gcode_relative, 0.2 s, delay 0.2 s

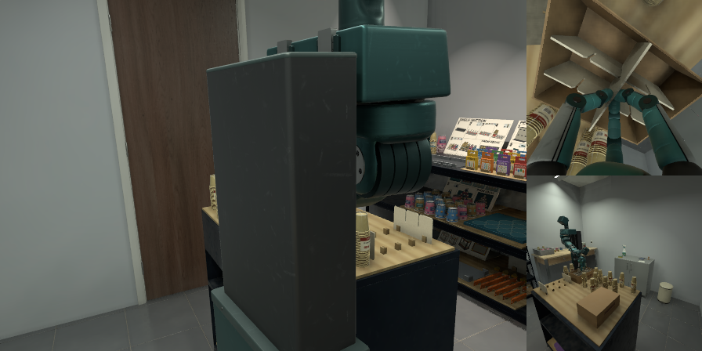R 293 546 126, 7 1 -100, -99 8 -7, 0, tips 0 -11 153, 6 4 152, -6 4 152. Base. Camera -353 -398 534, 47 85 -22, 87 -49 -5

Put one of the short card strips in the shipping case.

G91 G1 X0.0 Y0.3 Z-5.5 A0.0 B0.0 C0.0 S0.0
